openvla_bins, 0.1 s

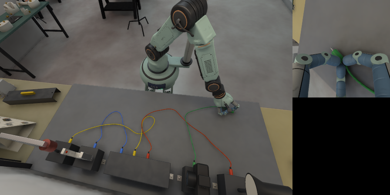R 497 78 782, 63 61 47, -65 9 75, 7, tips 0 -11 131, 11 6 131, -10 5 131. Base. Camera 753, -9 -54 -84

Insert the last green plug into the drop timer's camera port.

128 127 127 128 128 128 0 128 129 128 127 128 127 129 128 127 128 128 128
